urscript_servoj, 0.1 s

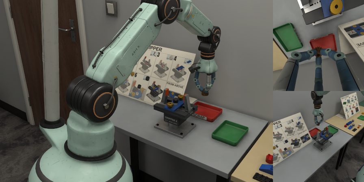R joints -11 40 76 -2 56 -48, 575 114 935, 0 -1 -100, 50 87 -1, 12, tips 0 -14 146, 12 7 146, -11 7 146. Torso joints 280. Base. Camera -366 -781 1562, 48 75 -44, 83 -55 -3
servoj([-0.1950, 0.7054, 1.3310, -0.0374, 0.9778, -0.8380])
rq_move(234)
set_thumb([0.000, -0.014, 0.146])
set_index([0.012, 0.007, 0.146])
set_middle([-0.011, 0.007, 0.146])
set_torso([0.280])
set_base([0.000, 0.000, 0.0000])

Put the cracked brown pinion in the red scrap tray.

servoj([-0.2146, 0.8366, 1.1873, -0.0365, 0.9827, -0.7990])
rq_move(255)
set_thumb([0.000, 0.000, 0.138])
set_index([-0.007, -0.004, 0.134])
set_middle([0.005, -0.003, 0.135])
